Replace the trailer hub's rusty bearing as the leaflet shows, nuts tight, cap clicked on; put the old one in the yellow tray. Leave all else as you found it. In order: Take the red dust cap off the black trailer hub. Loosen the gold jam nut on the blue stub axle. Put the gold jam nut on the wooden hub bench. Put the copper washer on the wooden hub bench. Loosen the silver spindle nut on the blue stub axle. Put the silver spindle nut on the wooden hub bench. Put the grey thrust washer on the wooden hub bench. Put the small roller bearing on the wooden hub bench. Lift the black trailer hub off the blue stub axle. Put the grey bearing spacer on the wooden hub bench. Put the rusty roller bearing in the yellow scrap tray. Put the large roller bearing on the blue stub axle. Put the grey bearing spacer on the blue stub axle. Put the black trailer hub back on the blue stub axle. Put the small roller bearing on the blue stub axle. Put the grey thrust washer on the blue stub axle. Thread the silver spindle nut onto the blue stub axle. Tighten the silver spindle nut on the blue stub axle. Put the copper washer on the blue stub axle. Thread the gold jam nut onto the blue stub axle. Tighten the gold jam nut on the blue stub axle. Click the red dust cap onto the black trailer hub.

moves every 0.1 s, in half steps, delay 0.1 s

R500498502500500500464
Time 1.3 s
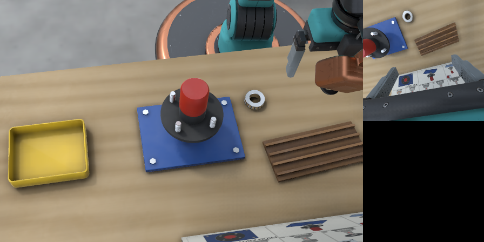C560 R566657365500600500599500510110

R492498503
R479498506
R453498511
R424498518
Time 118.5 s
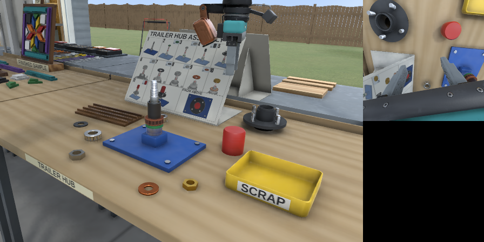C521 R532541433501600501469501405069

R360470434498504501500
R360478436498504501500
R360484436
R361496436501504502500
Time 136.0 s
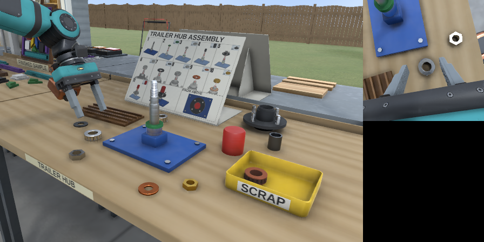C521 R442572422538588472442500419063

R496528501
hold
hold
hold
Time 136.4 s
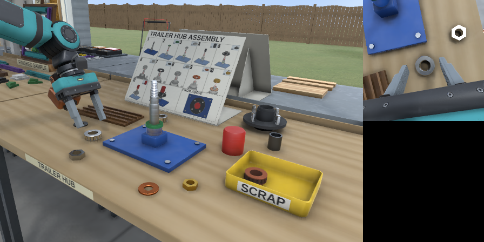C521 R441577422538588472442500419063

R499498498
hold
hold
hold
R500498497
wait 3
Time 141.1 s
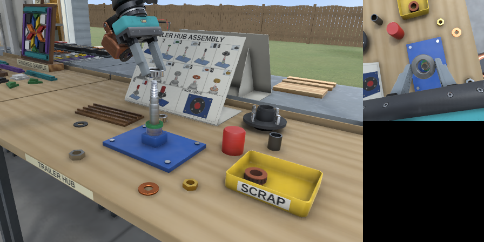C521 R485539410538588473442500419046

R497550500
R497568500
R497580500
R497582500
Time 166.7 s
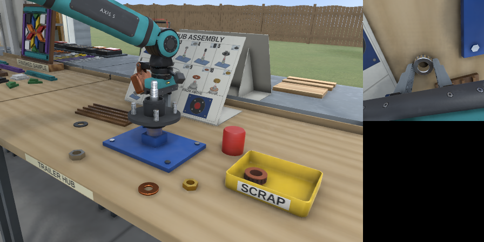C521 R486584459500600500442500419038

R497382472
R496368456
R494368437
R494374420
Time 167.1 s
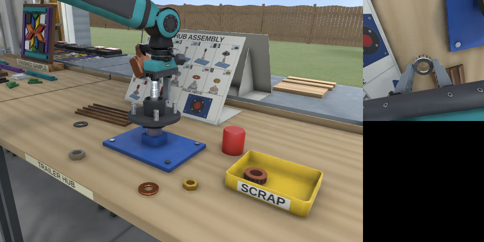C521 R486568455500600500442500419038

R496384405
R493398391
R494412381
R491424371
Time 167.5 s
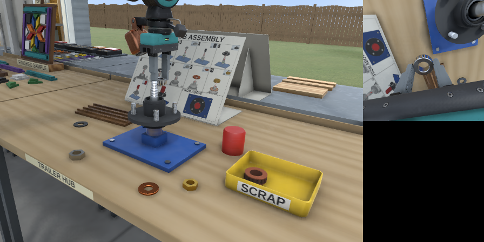C521 R485549442500600501442500419038

R493440370
R492454375
R493472394
R494488420
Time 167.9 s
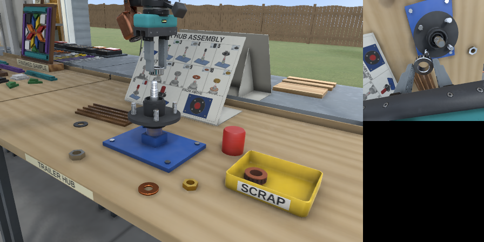C521 R484539421500600501442501419038

R497498451
R497502475
hold
hold
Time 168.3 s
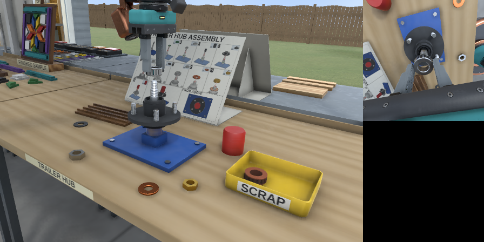C521 R484538411500600500442500419038

hold
hold
R499510498
R499526498
R499550498
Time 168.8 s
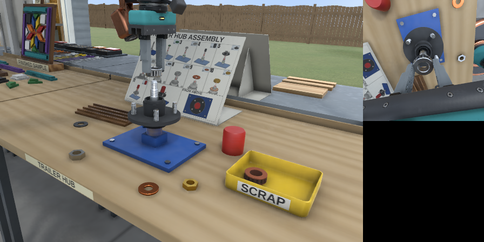C521 R484538411500600500442500419038

R497566500
R497570500
R497562500
R499546498
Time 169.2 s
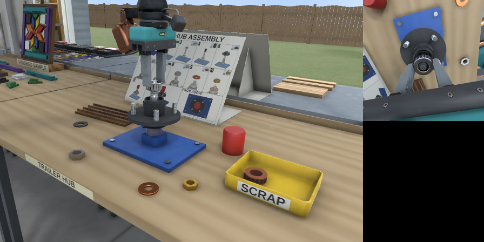C521 R484548411500600500442500419038

R499528498
hold
R497504500
hold
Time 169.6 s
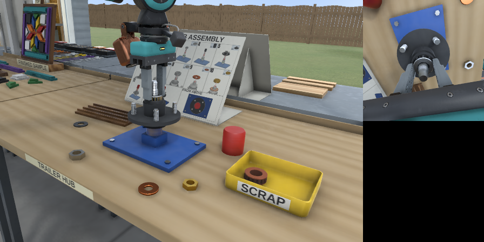C521 R484554411500600500442500419038

hold
R497500500500500500519
hold
hold
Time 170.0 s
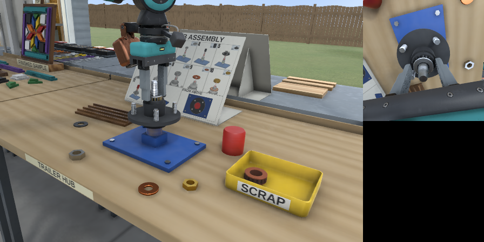C521 R484554411500600500442500419057

hold
R497494500
R497480500
R497462500
R497436500
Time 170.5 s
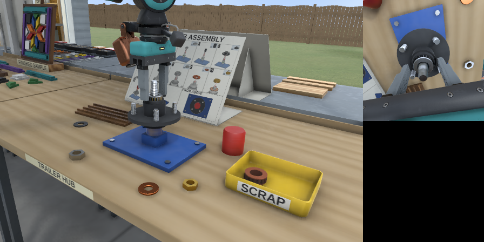C521 R484553411500600500442500419057

R496420501
R487424507
R473440514499498498500
R442464532500496500500
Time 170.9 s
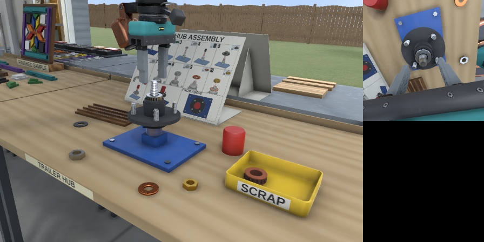C521 R483542411500600500442500419057

R412486549500494500500
R387504562500492500500
R378520570500492500500
R374532571500490500500
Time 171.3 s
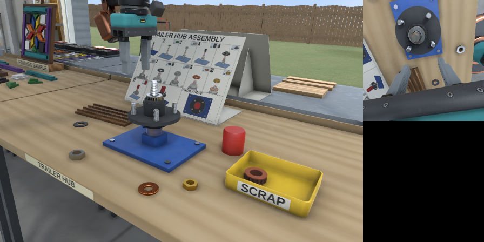C521 R470540419500600500444500417057

R374542571500490500500
R376552570501490502500
R378560569503490501500
R383570566503490501500
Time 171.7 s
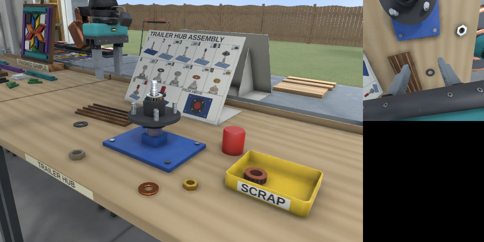C521 R451547430501600499449500414057

R389578563503490501500
R397590558501490502500
R408602553501490502500
R425608542501492502500
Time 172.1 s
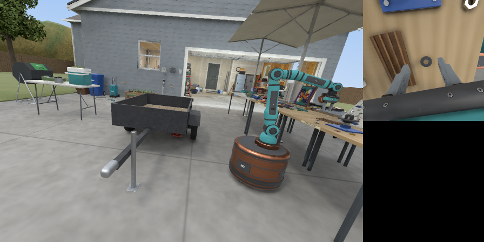C516 R874549627500600499400500497057

R499604564502492500500
R498586538502492500500
R499564520
R499536508
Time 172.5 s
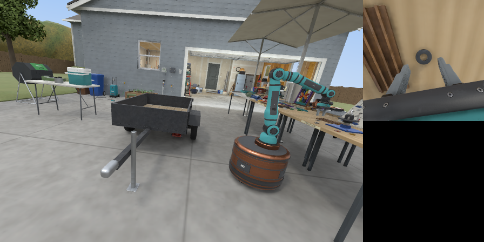C516 R875565637499600499400499492057

R498516502500498498500
hold
hold
hold
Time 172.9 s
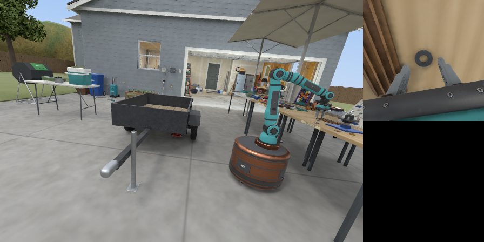C516 R874568638500600499400500491057

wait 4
R498500500
hold
hold
R498510500
R498522500
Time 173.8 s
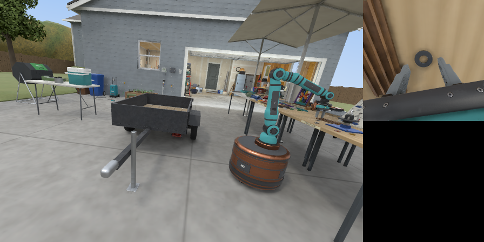C516 R874568637500600500400500491057

R498536500
R498542500
R498536500
R498526500
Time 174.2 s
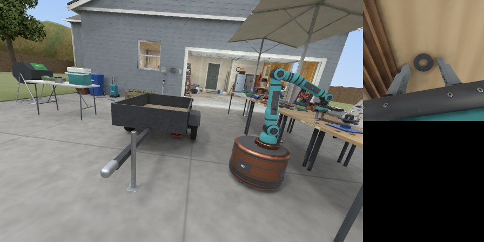C516 R874574637500600499400500491057

hold
hold
hold
R500500500500500500460
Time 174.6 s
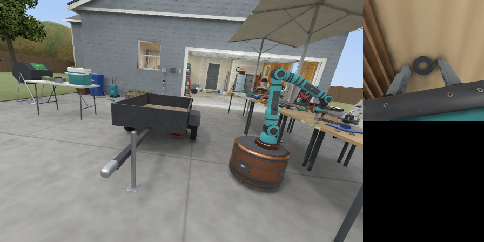C516 R874577637500600499400500491057

R500500500500500500460
R500500500500500500460
R498502500500500500490
R498498500500500500490
R498484498500500500490
R499464492500498500500
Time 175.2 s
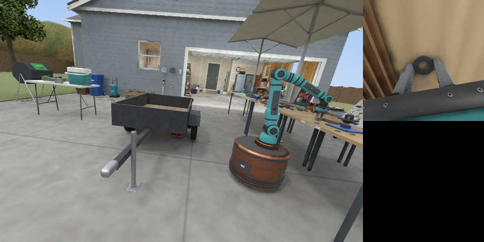C516 R874576637500600500400500491041

R499430472500496500500
R497404449500494498500
R496390423500492500500
R494388405500492500500
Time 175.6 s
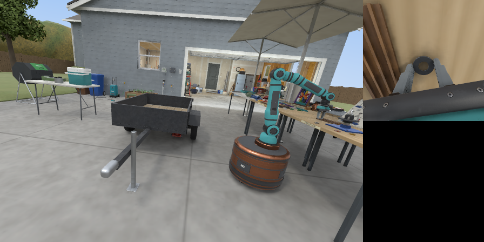C516 R875568634500600500401500489041

R497396391500492500500
R498402383498492500500
R496410376498490500500
R496414372498490502500
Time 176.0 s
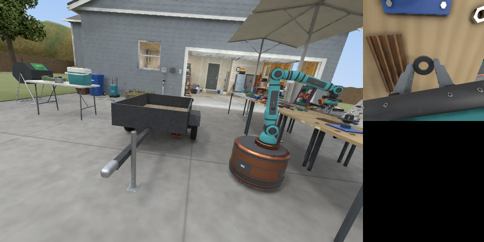C516 R874551618501600501401501485041

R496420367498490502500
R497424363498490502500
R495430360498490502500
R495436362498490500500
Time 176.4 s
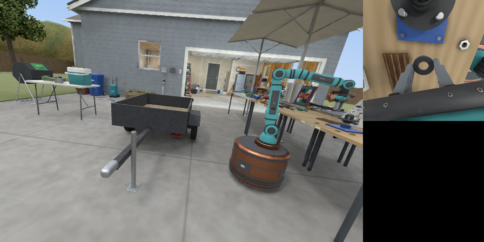C516 R874538597500600501402501479041

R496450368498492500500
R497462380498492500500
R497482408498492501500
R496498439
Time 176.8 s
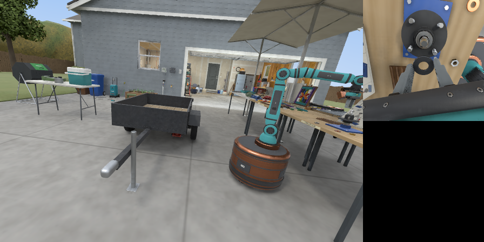C516 R874529576501600501403501474041

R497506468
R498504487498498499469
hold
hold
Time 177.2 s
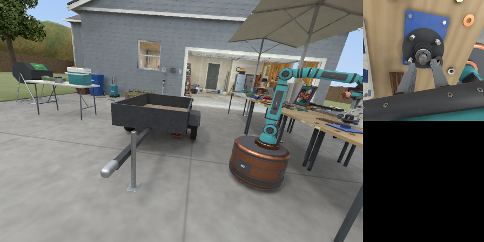C516 R873530568500600500404500471025

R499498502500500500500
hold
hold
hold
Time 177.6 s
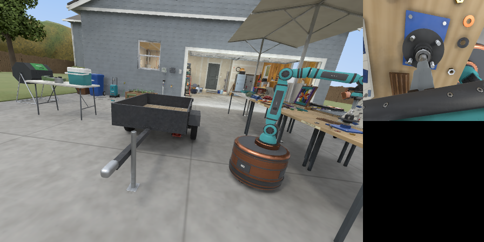C516 R873530568500600500404500471000

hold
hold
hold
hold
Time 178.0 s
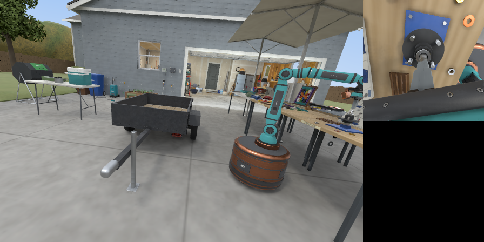C516 R873530568500600500404500471000

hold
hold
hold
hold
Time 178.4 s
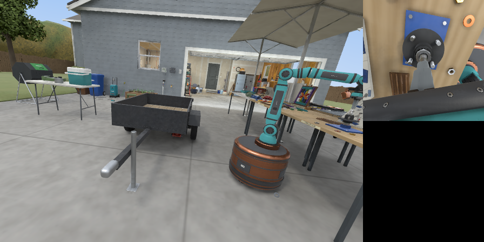C516 R873530568500600500404500471000

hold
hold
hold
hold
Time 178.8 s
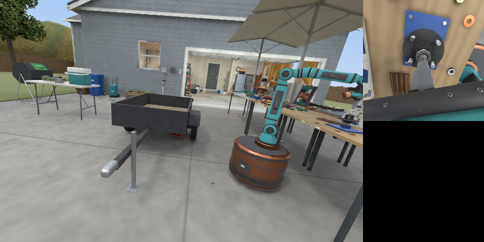C516 R873530568500600500404500471000

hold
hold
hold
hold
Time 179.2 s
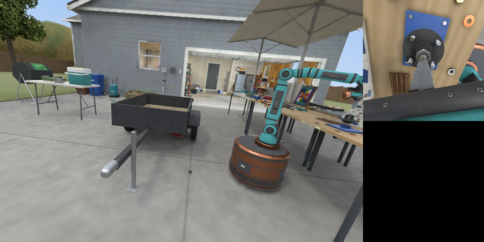C516 R873530568500600500404500471000

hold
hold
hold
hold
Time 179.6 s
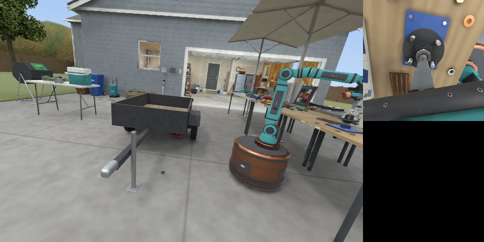C516 R873530568500600500404500471000

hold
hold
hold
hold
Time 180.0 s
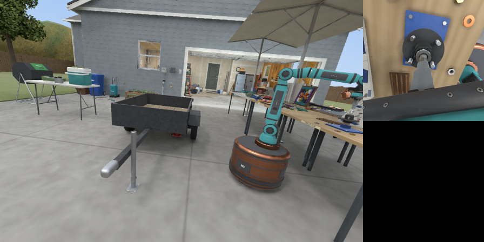C516 R873530568500600500404500471000

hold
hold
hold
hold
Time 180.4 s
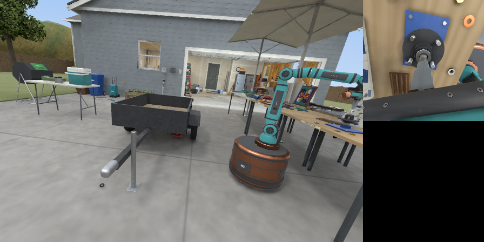C516 R873530568500600500404500471000

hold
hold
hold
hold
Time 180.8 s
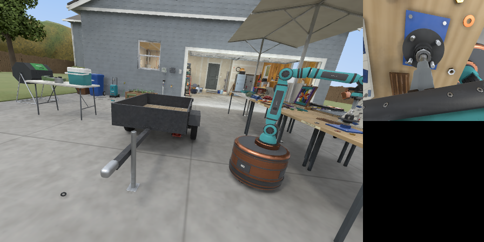C516 R873530568500600500404500471000

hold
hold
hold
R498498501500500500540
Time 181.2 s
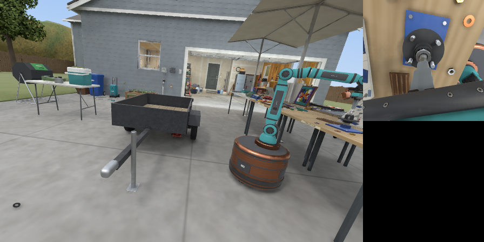C516 R873530568500600500404500471000

R498498501500500500540
R498498501500500500540
R499498502500500500532
hold
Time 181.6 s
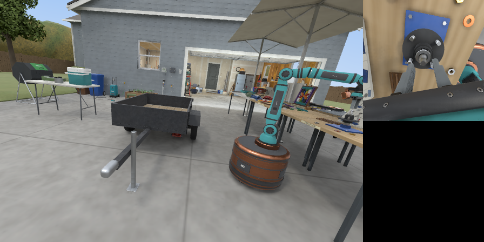C516 R873530568500600500404500471044

hold
hold
R498500514
R497504530
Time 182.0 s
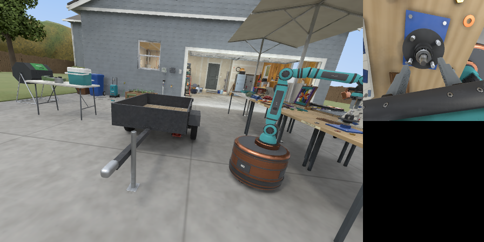C516 R873530568500600500404500471057

R498512562
R499522594
R499530621
R499534635
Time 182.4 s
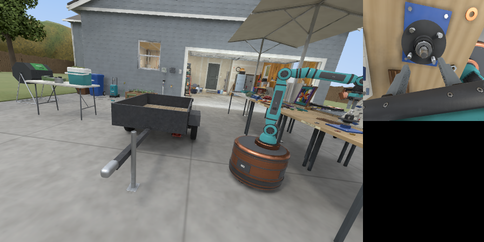C516 R874532575500600500404500471057

R499536642
R501536644
R500538646
R498538646
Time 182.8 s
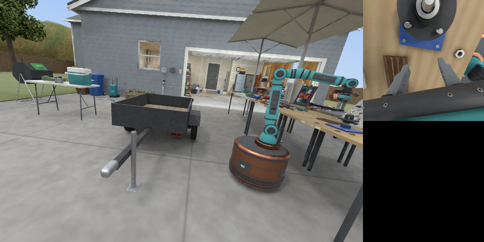C516 R874538597500600499404500471057

R499536637
R498532627
R499526602
R499518575
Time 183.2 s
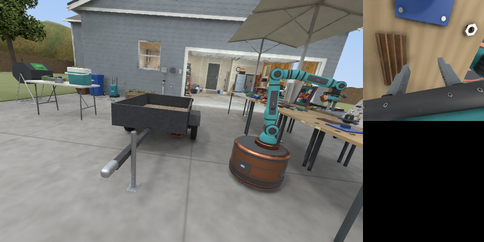C516 R874544619500600499404500471057

R499510546
hold
hold
hold
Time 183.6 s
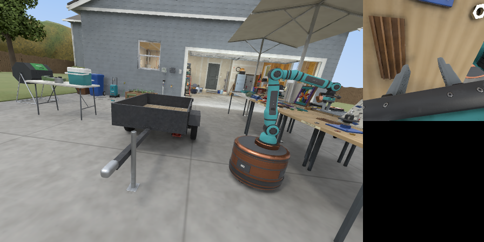C516 R874546629500600500404500471057

hold
hold
hold
hold
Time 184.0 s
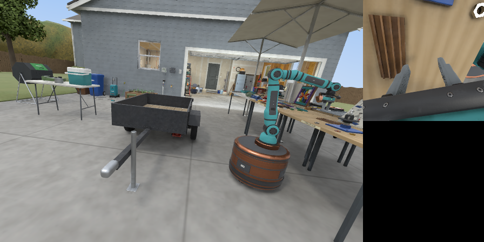C516 R874546629500600500404500471057

R490490493500498500540
R478482483500496500540
R454464465500494500540
R434448448500492500529
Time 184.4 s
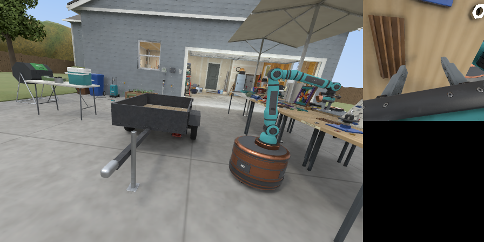C516 R873546628500600500404500470081

R418434436500490500500
R412428429498490499500
R407426427498490499500
R407426428497490501500
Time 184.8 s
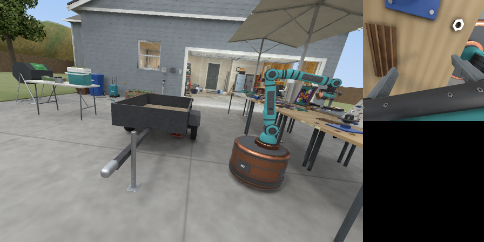C516 R862537619501600501406501466110

R412430432499490502500
R423438439499490502500
R441454454499492502500
R459468469499494502500
